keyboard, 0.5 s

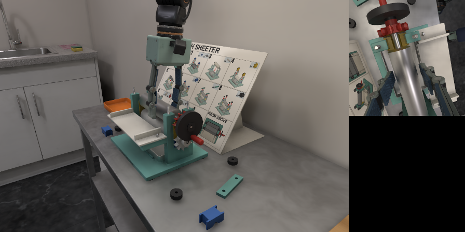R -32 238 597, -11 99 -7, -83 -13 -54, 57. Base. Camera 1171, -1 40 92, 100 2 0

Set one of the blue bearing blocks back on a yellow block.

> d1 r44 s2
